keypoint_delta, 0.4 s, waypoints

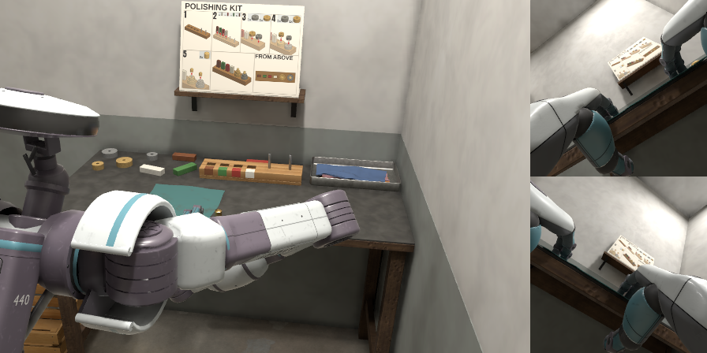R -200 810 1313, 11 47 88, 7 -88 46, 84, tips 21 6 153, 30 110 154, 5 110 154. L -386 812 1346, 9 47 88, -6 88 -47, 84, tips 21 -5 153, 30 -110 155, 6 -110 155. Base. Camera 1582, 1 43 91, 100 -3 0

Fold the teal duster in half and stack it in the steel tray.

R500508500500496502500504498t500500500i500500500m500500500 L500509500500496502500504498t500500500i500500500m500500500 B500500500
